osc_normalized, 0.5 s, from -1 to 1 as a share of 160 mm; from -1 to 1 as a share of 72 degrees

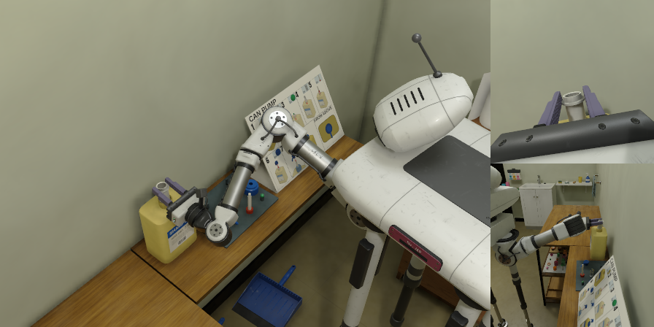R 660 426 262, 97 17 17, 17 -99 0, 40. Base. Camera -325 920 1377, 56 -46 -69, -64 -77 -1

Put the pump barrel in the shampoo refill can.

[0.000, -0.001, -0.217, -0.004, -0.001, 0.001, -0.02, 0.000, 0.000, 0.000]
